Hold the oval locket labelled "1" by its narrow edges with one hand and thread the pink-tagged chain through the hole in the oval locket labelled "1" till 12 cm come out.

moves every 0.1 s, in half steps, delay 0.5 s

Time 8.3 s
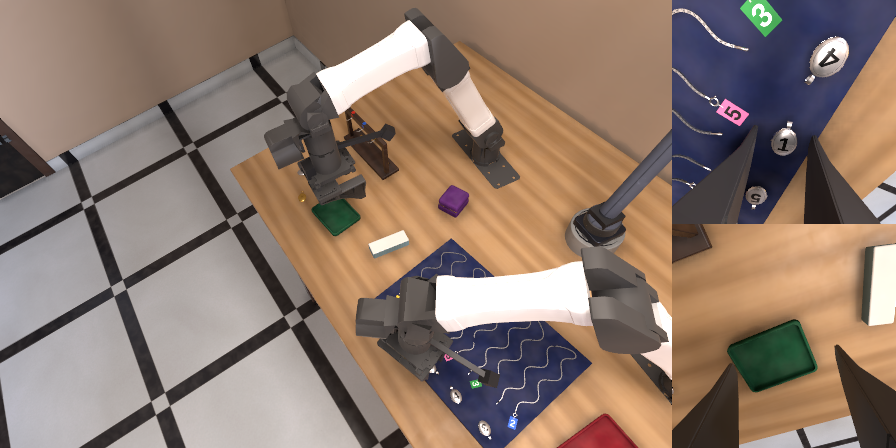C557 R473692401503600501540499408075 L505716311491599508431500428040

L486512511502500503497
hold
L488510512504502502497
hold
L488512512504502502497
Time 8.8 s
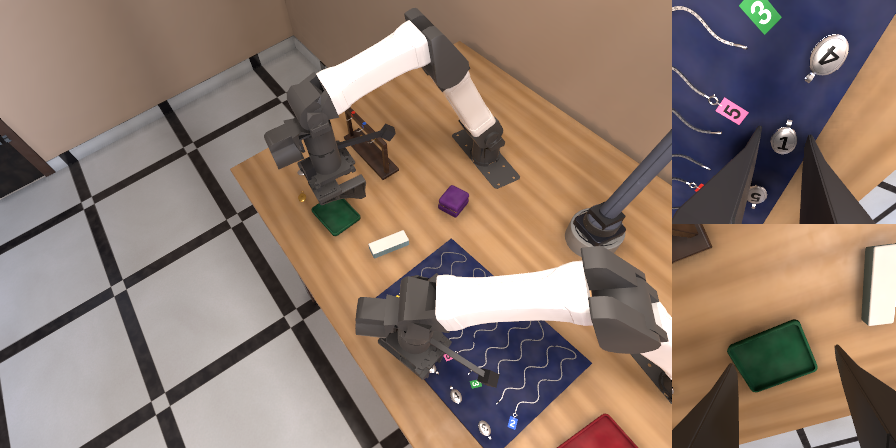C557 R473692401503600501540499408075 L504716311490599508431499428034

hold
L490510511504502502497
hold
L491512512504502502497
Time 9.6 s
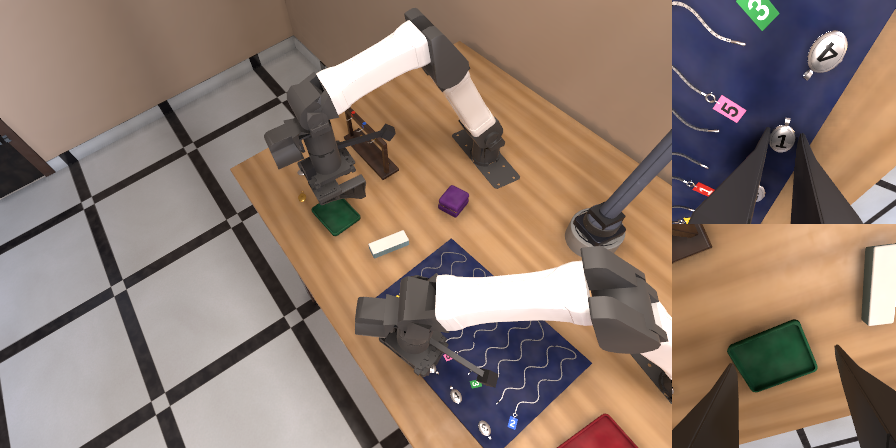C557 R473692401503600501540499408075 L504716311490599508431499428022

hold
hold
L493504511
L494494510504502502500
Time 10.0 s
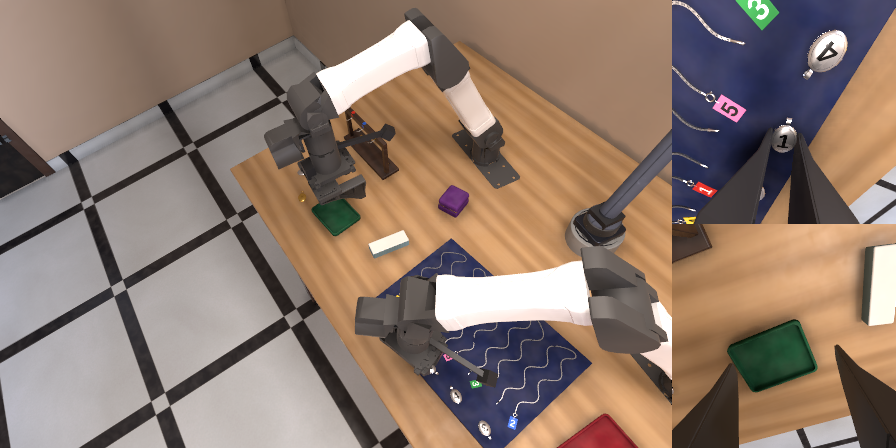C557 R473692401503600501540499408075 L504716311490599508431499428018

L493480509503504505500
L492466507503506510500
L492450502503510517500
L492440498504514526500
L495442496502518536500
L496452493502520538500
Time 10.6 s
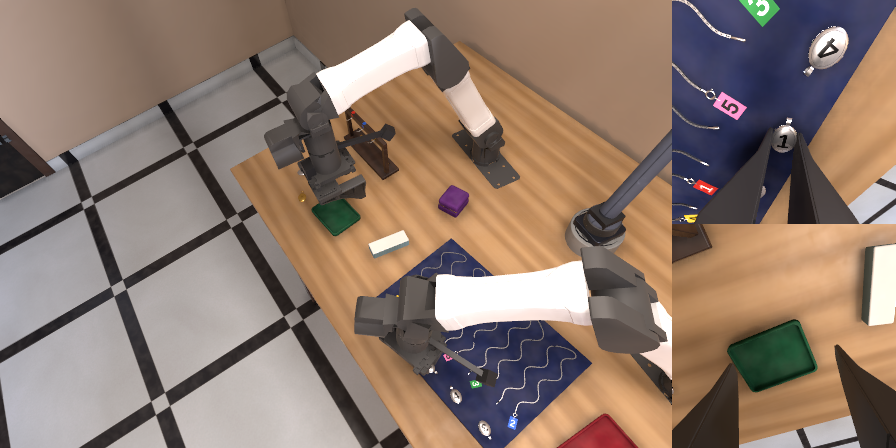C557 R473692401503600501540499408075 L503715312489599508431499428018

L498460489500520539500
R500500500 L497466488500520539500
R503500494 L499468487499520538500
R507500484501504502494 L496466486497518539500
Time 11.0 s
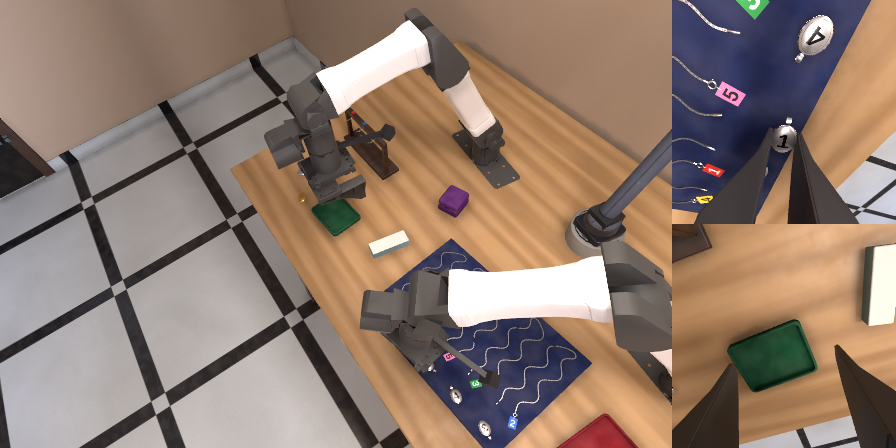C557 R473692401503600501540499408075 L502709311480598510427492432018

R518504464504508502500 L495464487494518541500
R532506440504510502492 L495464487492518542500
R544506421505514504500 L496466486492516542500
R553504413504516507494 L495468484491516540500
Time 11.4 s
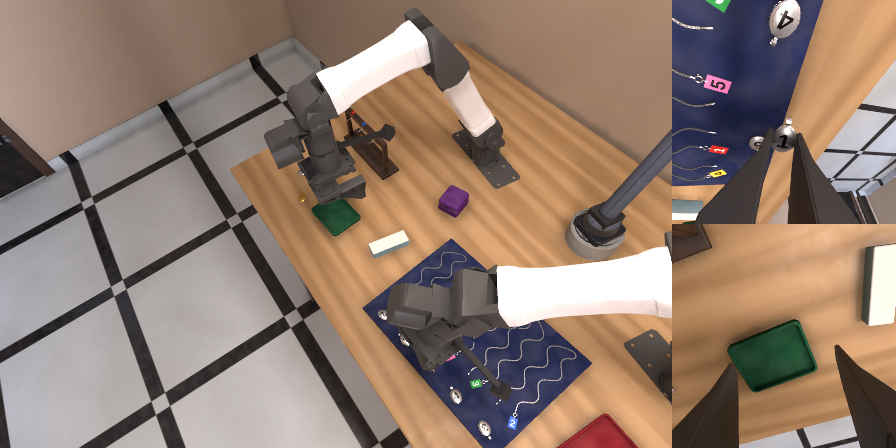C557 R473692401503600500540499408075 L502703309459590513423474441018

R563504410505518509500 L495472484489516541500
R571504412503520510493 L495472484489514541500
R574500412502520511500 L498472485488514542500
R576498416500520512493 L497472483487512540500
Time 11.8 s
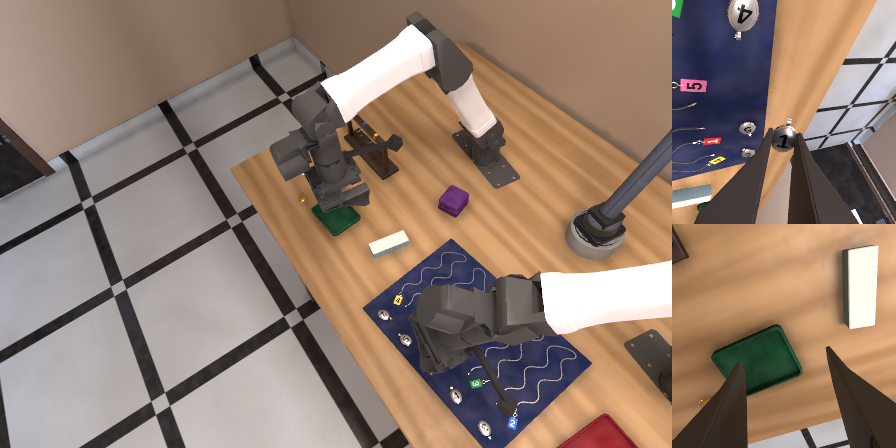C557 R478693391502600502534501406063 L501697307438577516427451452018

R578498419500518512500 L495472484485512541500
R583498423500518512494 L495474484482510541500
R587500428498520513500 L497476483482510541500
R590504433496520514493 L500476484481508542500
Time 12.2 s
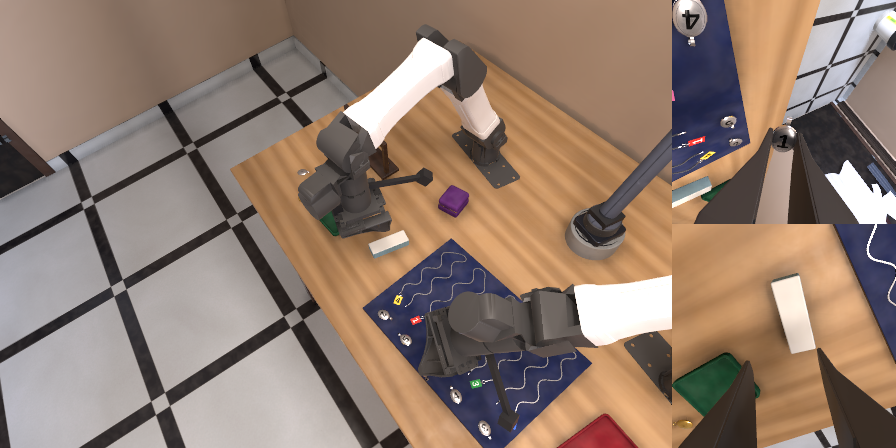C557 R489695376499600505524505403050 L500693304424563517436434461018

R595506441495520512500 L497476483481506542500
R597506447494518513494 L495476484481506542500
R599504451493518511500 L495484484480504537500
R597504452491518512497 L497492483479504536500
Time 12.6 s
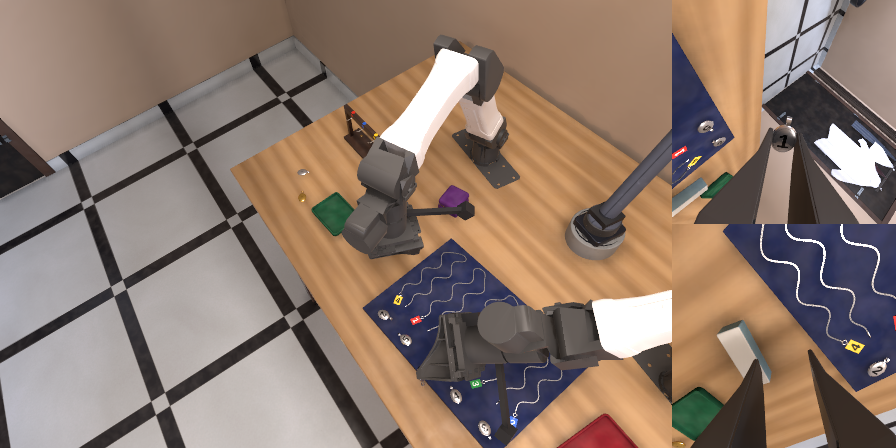C557 R503696361494600506512507401037 L500690302412545517452417473018

R588512453492514510500 L497496488480502533500
R576520453492510507500 L496494486482502529500
R562534456496506505500 L499494491487502522500
R549546462 L502496492490500515500
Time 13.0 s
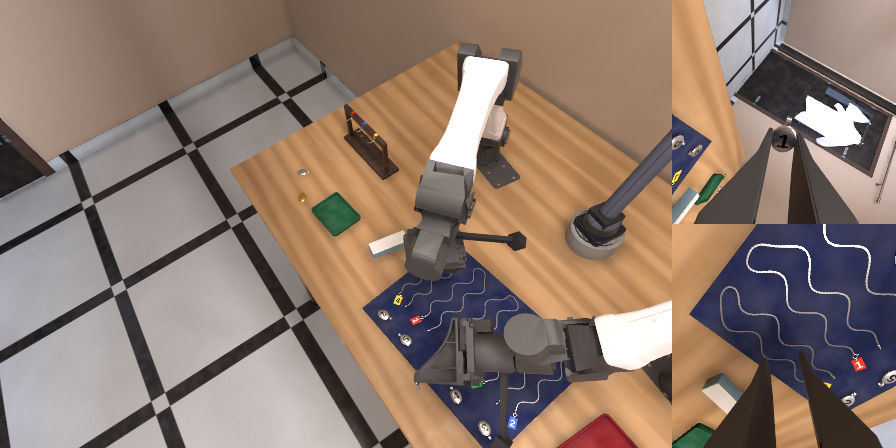C557 R521698350488599505500505400024 L499685299404522516476404485018

R534542466
R521528473
R510514482
hold
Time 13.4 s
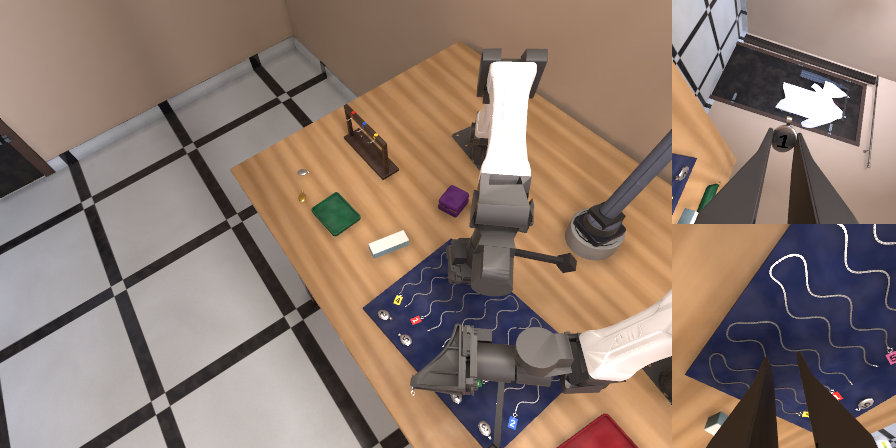C557 R538701340484599501491499400021 L498682296401503516497400497018

hold
hold
R500512488498504504500
R501522486499506505497
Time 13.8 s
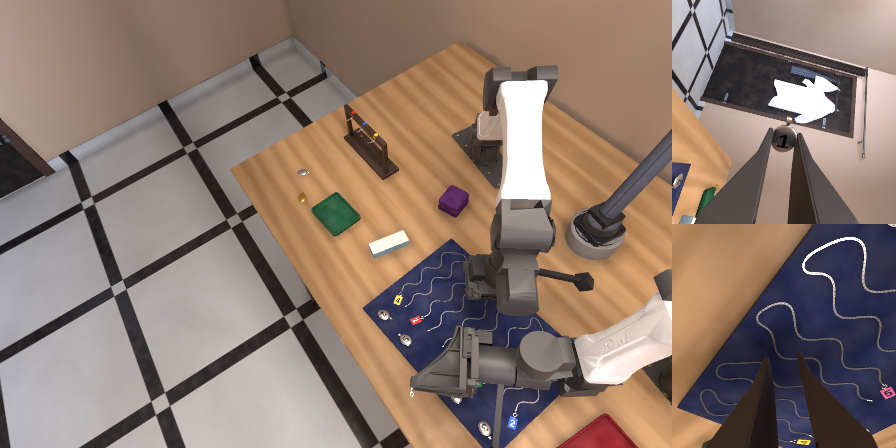C557 R543706337484599502491501400021 L498682296401499516500400499018

R504538486497508506500
R504552491500508507500
R502554496
R501548497502504503500
R500536500
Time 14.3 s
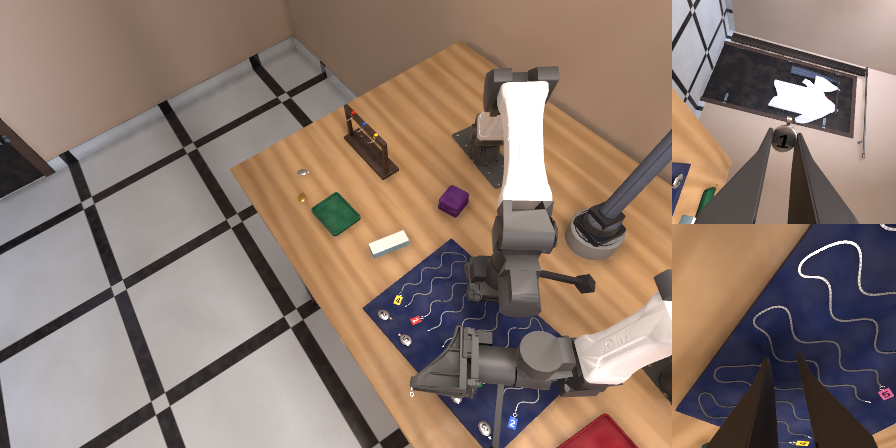C557 R543707336483599501490500401020 L498682296401499516500400499018

R499528503
R499522503
hold
R499518503504500502497
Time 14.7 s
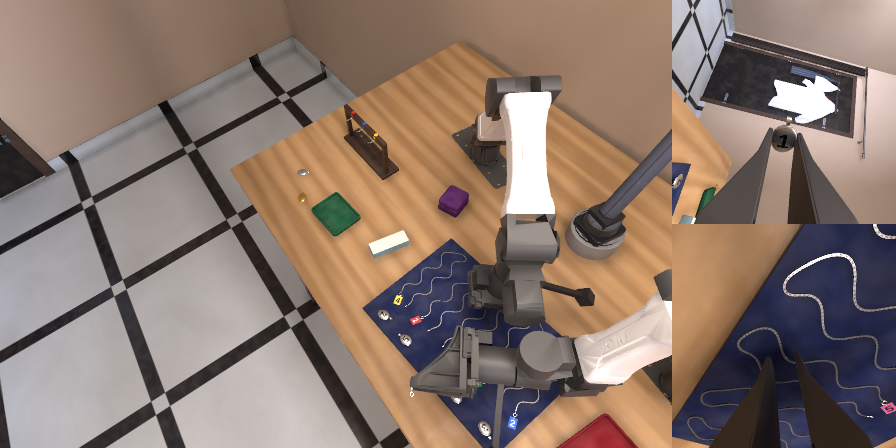C557 R544713334480598501486498401018 L498682296401499516500400499018

hold
R498518501503502501497
hold
R501518502504500502497
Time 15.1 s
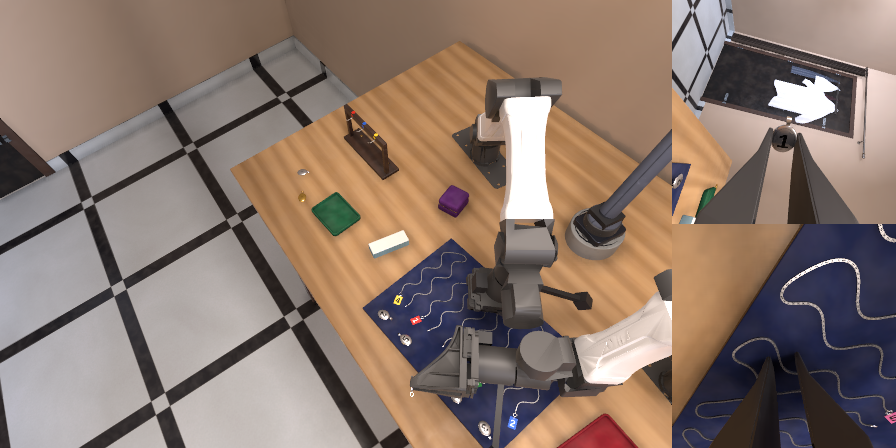C557 R544715334480598500486497401018 L498682296401499516500400499018

hold
R500518500501502502497
hold
hold
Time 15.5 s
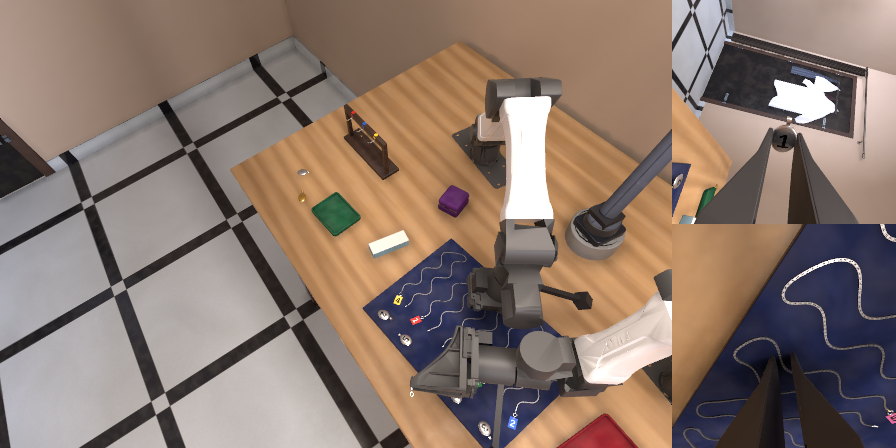C557 R544715334480598500485498401012 L498682296401499516500400499018

hold
hold
hold
hold
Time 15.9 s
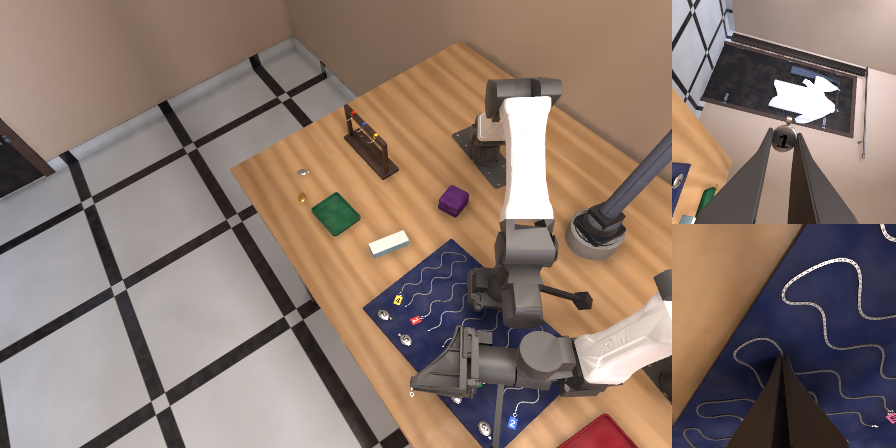C557 R544715334480598500485497401001 L498682296401499516500400499018

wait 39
R499512503
R498504501
R498492501
R497474499498502501500
R493448492491504501500
R486422485481506500500
R477394477473508497500
R469378472466510497500
R467372471463512496500
R467372475460512496500
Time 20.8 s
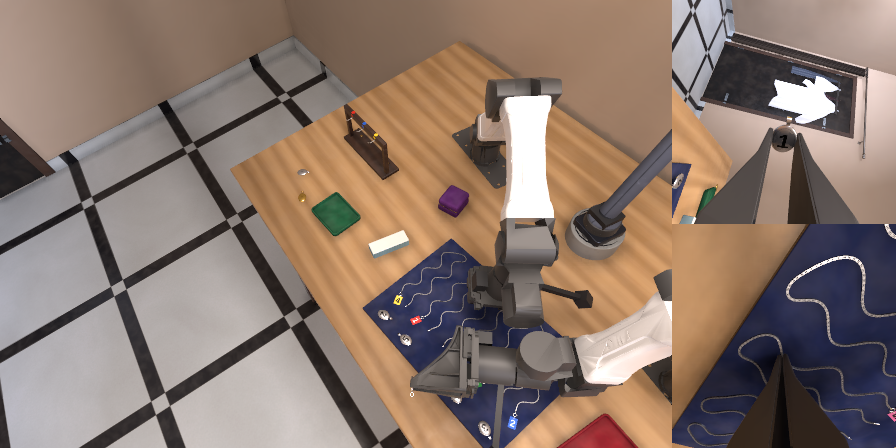C557 R543714335480598502485499401001 L498682296401500516500400499018

R465372476460510496500
R462370476459510497500
R460368475457510498500
R457370482458508499500
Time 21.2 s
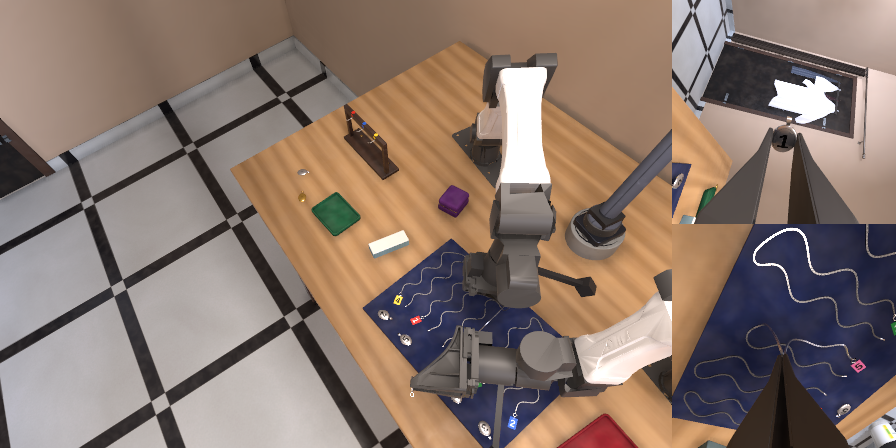C557 R539698331481597488481484403001 L498682296401500516500400499018

R455374487461508500500
R451378492462506502500
R448384494465504504500
R443388499467504508500
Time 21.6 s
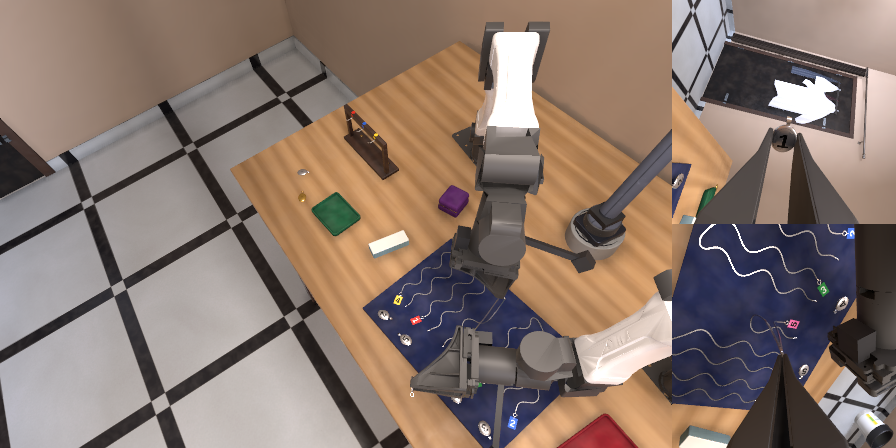C557 R533677326482593467474463411001 L498682296401500516500400499018

R441390502470504508500
R439394506473502509500
R439398511474502511500
R438408509476502510500
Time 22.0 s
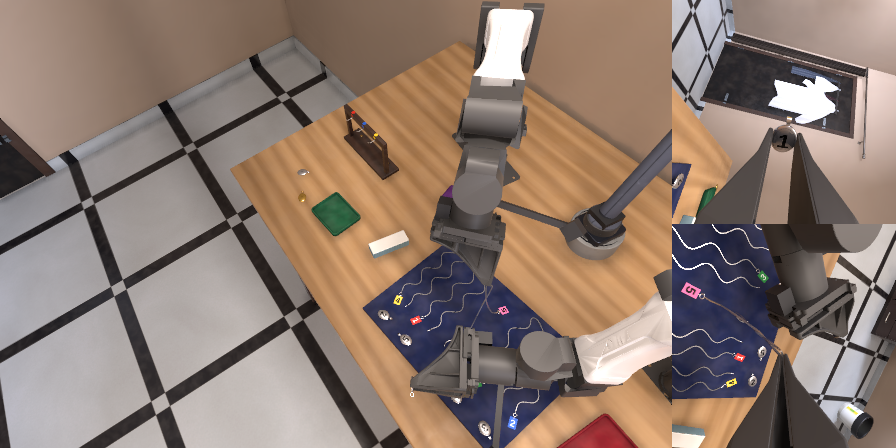C557 R524658324480584449469445422001 L498682296401500516500400499018

R443430506482502508500 L504508507499502498500
R446442504486502508500 L506508518498506497500
R457454502488502507500 L509512534498512497500
R467460503490500506500 L511514558497518495500
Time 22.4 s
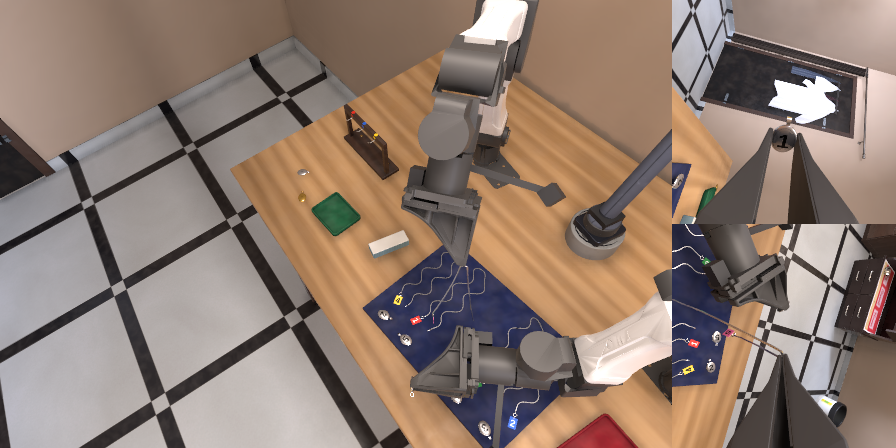C557 R511637325473570435471429436001 L498682296401500516500400499018

R477472504493500504500 L515514580497524495500
R485482502 L517516592497526495500
R491494501 L525516597497528495500
R496502500500498500500 L528514595497528495500
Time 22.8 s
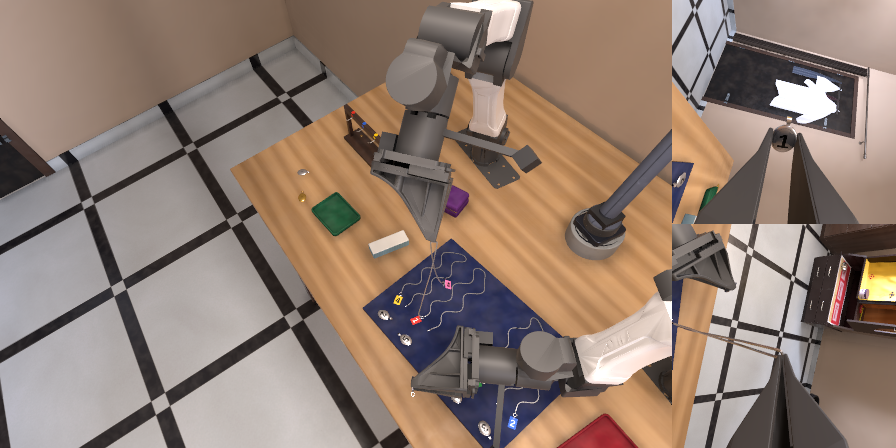C557 R502624326467561428474420445001 L498683298402501518499400499018

L526510582497524495500
L520504569497520495500
L512498551
L504492537497508499500
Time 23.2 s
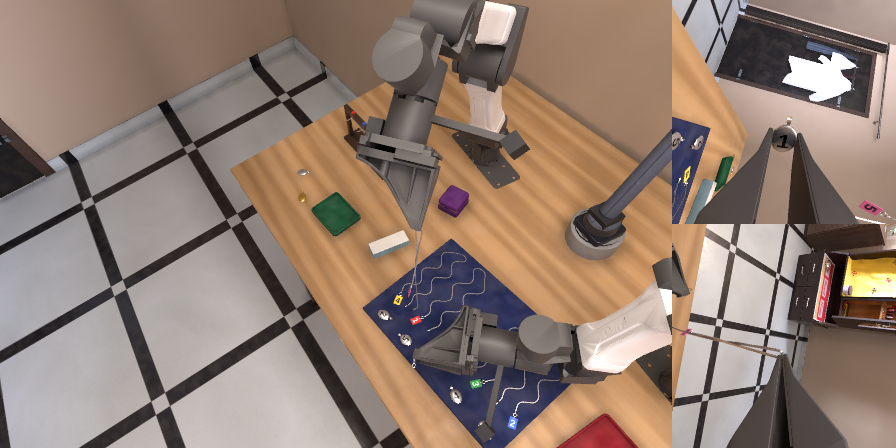C557 R499620326465557426476418448001 L501686314406504533496400501018

L496488525
L492480518498504501500
L491476512499502503500
L492476510
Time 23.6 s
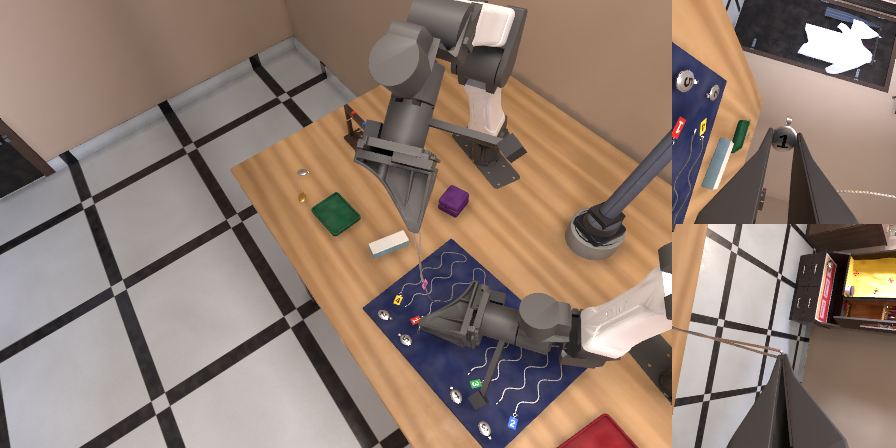C557 R498621326466558426475418448001 L504688326410508544493400502018

hold
L497486506
hold
L498488504
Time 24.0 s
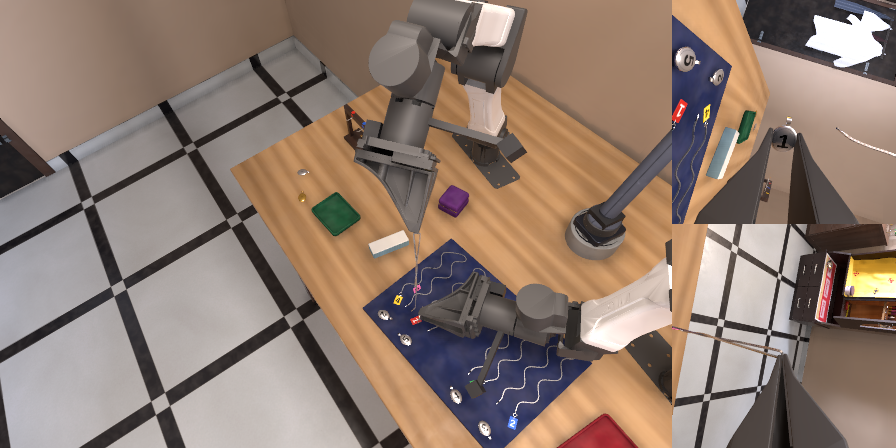C557 R498621326466558426475418448001 L504687329411509545491400503018

hold
hold
hold
hold
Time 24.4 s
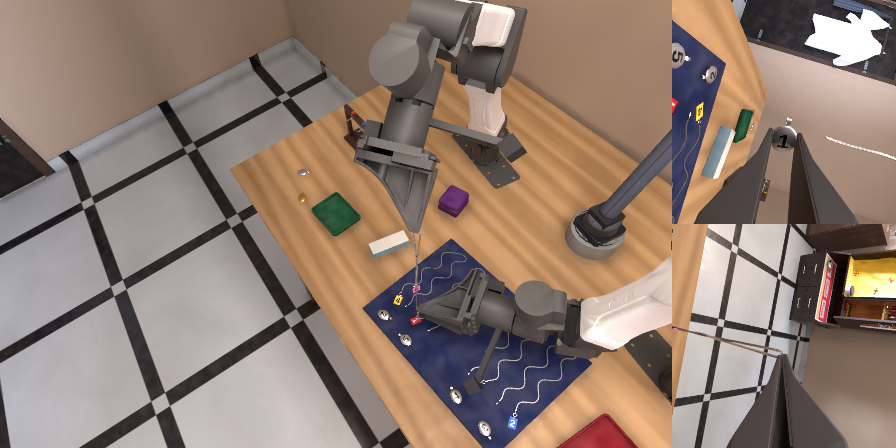C557 R498621326466558426475418448001 L503686330411509546491400503018

hold
hold
hold
hold
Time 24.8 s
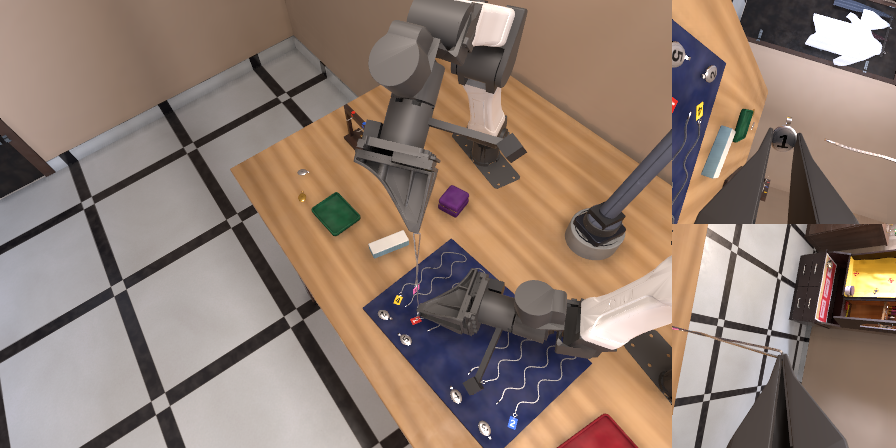C557 R498621326466558426475418448001 L503686330412509546491400503018

hold
hold
hold
hold
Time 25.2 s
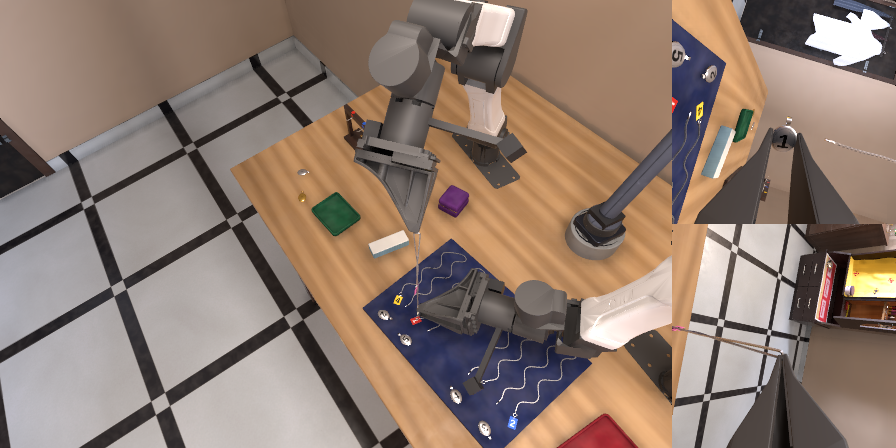C557 R498621326466558426475418448001 L503686330412509546491400503018

hold
hold
hold
hold
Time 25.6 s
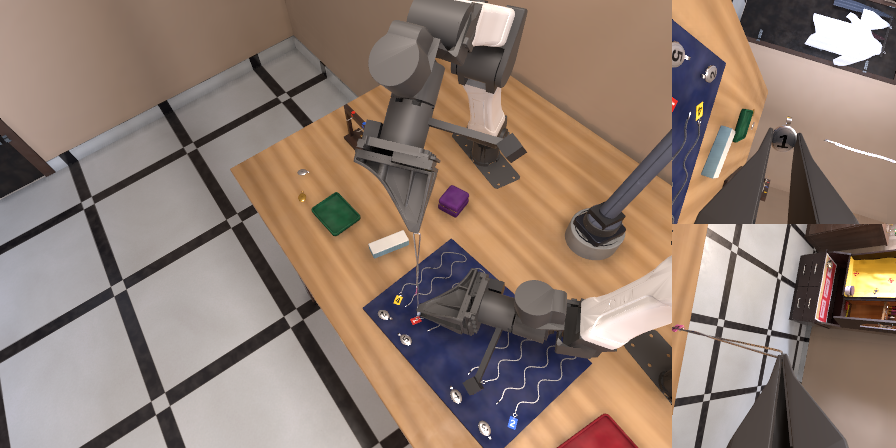C557 R498621326466558426475418448001 L503686330412509546491400503018

hold
hold
hold
hold
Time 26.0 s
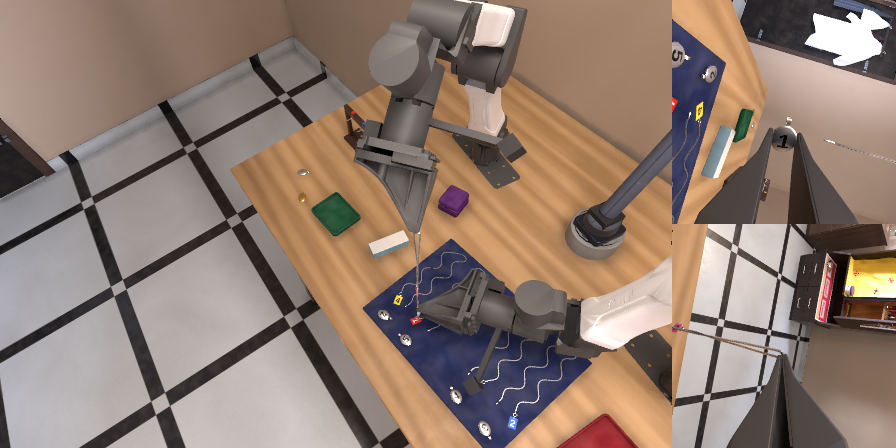C557 R498621326466558426475418448001 L503686330412509546491400503018

hold
hold
hold
hold
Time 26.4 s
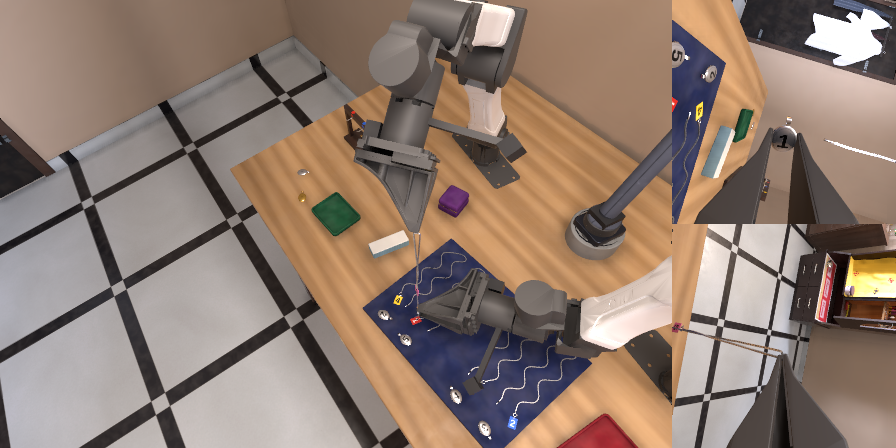C557 R498621326466558426475418448001 L503686330412509546491400503018

hold
hold
hold
hold
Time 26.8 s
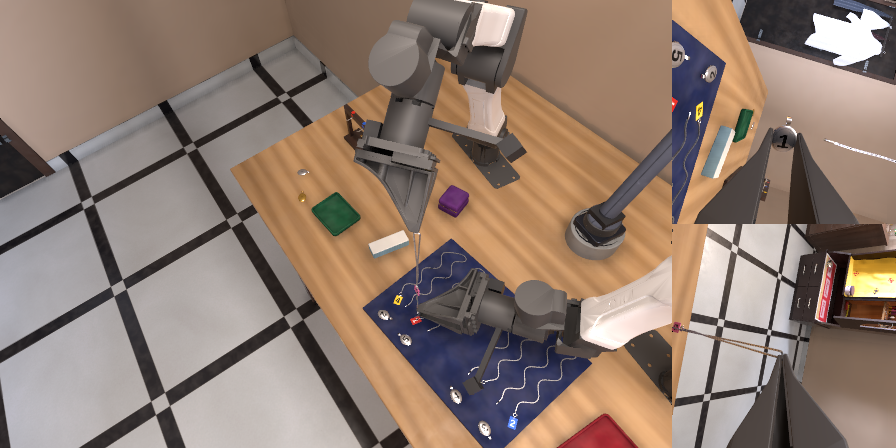C557 R498621326466558426475418448001 L503686330412509546491400503018

hold
hold
hold
hold
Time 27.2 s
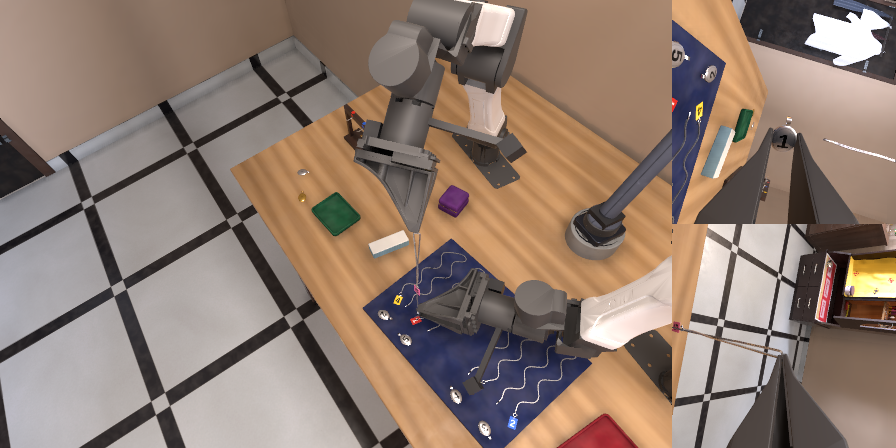C557 R498621326466558426475418448001 L503686330412509546491400503018

hold
hold
L499484505500502504500
L502478508502504508500
